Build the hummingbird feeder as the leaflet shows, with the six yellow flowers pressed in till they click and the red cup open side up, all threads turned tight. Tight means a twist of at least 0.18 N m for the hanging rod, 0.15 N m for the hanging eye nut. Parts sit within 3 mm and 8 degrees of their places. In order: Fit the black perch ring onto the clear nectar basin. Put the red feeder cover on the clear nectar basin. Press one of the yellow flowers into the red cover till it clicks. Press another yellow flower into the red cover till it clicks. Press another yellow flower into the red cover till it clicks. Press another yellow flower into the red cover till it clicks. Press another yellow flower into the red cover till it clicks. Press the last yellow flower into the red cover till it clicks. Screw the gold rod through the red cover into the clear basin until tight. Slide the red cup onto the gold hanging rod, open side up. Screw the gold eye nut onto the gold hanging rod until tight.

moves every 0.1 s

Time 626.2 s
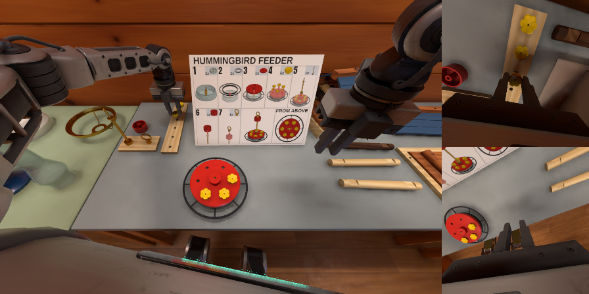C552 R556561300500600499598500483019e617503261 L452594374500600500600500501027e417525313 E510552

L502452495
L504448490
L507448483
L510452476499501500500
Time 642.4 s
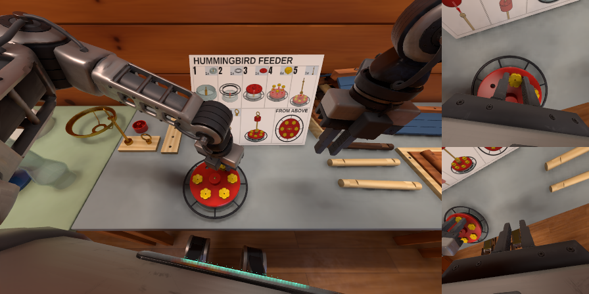C552 R556561300500600499598500483019e617503261 L501595311511598519587500451027e429519317 E510552

L500499500
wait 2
L500499500
L500499500500500500512
hold
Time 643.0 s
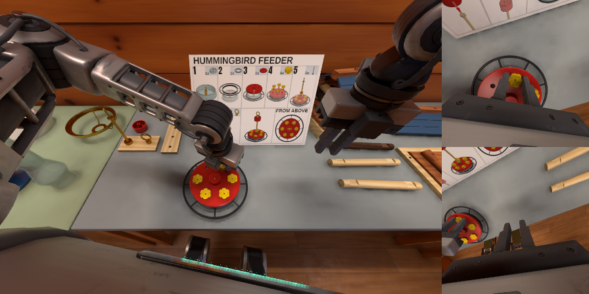C552 R556561300500600499598500483019e617503261 L501594311511598518587500451028e429519317 E510552

hold
hold
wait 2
L499489498
L497477497
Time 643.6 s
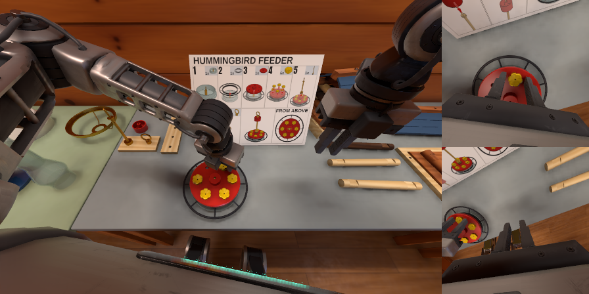C552 R556561300500600499598500483019e617503261 L501593310511598518587500451039e428518316 E510552

L492469501500499500500
L485469507500498501500
L473480518501496500500e469486487
L461494528502493499504
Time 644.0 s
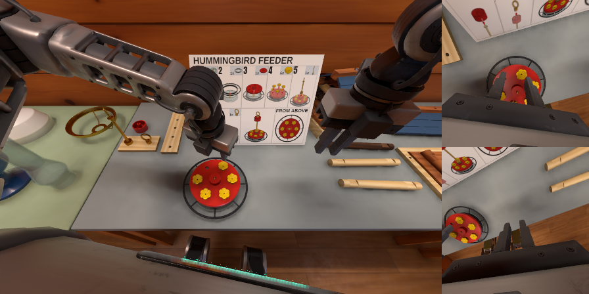C552 R556561300500600499598500483019e617503261 L495581314510598520589500454039e419511313 E510552

L455502533503492499500
L454504534503492499500
L456504534503493499500
L457504535503492499500
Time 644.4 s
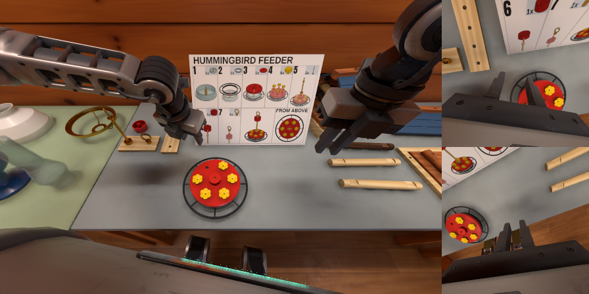C552 R556561300500600499598500483019e617503261 L475582328510596524594500465043e400514303 E510552

L460504539503492500500
L463503543503492500500e485503487
L469503546504492499500e491501492
L474503549504492499500
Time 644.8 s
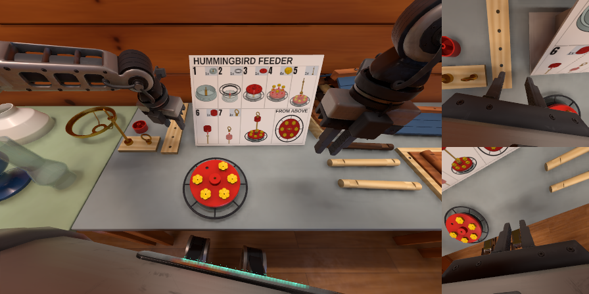C552 R556561300500600499598500483019e617503261 L460584346508595530597500476043e393516297 E510552

L480504552504491500500
L486504554504491500500
L492503556504492500500
L495503556503493500500
